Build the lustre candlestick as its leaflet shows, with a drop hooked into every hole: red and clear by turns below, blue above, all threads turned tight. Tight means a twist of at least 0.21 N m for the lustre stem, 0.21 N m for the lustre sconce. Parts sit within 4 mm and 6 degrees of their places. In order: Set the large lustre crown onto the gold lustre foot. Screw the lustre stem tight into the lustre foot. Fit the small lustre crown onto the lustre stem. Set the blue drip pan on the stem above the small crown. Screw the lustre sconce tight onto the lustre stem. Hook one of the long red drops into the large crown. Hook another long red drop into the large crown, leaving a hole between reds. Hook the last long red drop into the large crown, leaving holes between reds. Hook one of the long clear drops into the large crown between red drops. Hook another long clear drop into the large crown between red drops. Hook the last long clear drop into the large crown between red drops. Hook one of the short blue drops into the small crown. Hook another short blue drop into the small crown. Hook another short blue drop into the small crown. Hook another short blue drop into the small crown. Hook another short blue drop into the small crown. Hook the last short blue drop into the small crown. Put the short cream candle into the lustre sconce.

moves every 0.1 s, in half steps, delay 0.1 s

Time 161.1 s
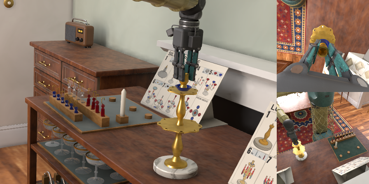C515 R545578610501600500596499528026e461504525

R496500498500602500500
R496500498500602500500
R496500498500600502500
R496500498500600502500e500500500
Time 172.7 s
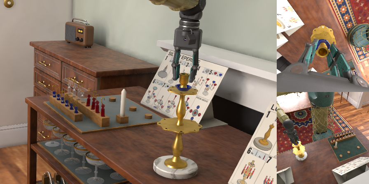C515 R545579609500600500404500528040e461500526

R500500502500496500500
R498500502500462500500
R496500502500424500500
R498500500500404500500
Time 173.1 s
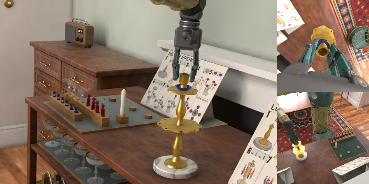C515 R544579609500600500400500508040e461500526

R498500500500400500500
R498502500500400500500
R498502502500400500500
R498500502500400500500e498506496
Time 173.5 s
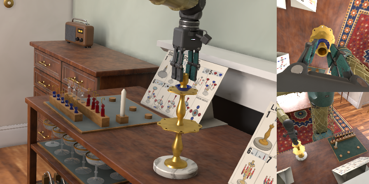C515 R544579609500600500422500437040e461500526

R498500502500402500500
R498502500500402500500
R500500500500400500500
R500500502500400500500
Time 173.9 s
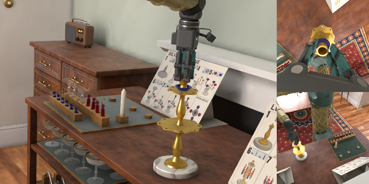C515 R544579609500600500486500401040e461501525

R498500502500400500500
R498502502500400500500e498508494
R498502500500400500500
R500502500500400500500
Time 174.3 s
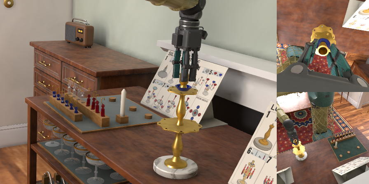C515 R544579609500600500559500419040e461503525

R498500502500400500500
R498500504500402500500
R498500502500402500500
R498500502500400500500
